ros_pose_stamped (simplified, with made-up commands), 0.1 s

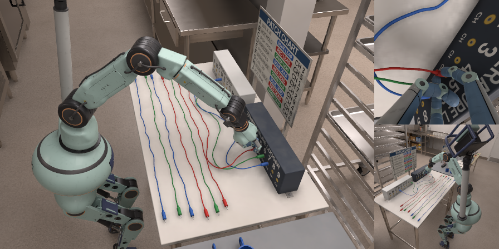R 605 -233 60, 43 0 -90, 90 1 43, 22, tips 0 28 102, 13 11 146, -11 6 146. Base. Camera 131 -1050 1037, 18 71 -68, 97 -24 0
pose: {position: {x: 0.6054, y: -0.2332, z: 0.0596}, orientation: {x: 0.687, y: 0.693, z: 0.154, w: 0.156}}
gripper: {position: 0.0220}
thumb: {thumb_x: 0.0000, thumb_y: 0.0280, thumb_z: 0.1023}
index: {index_x: 0.0125, index_y: 0.0107, index_z: 0.1463}
middle: {middle_x: -0.0110, middle_y: 0.0059, middle_z: 0.1463}
base: {forward: 0.0000, left: 0.0000, turn_left: 0.000}

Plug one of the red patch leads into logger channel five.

pose: {position: {x: 0.6077, y: -0.2325, z: 0.0580}, orientation: {x: 0.687, y: 0.693, z: 0.154, w: 0.156}}
gripper: {position: 0.0310}
thumb: {thumb_x: 0.0000, thumb_y: 0.0280, thumb_z: 0.1003}
index: {index_x: 0.0205, index_y: 0.0117, index_z: 0.1453}
middle: {middle_x: -0.0180, middle_y: 0.0129, middle_z: 0.1453}
base: {forward: 0.0004, left: 0.0000, turn_left: 0.000}
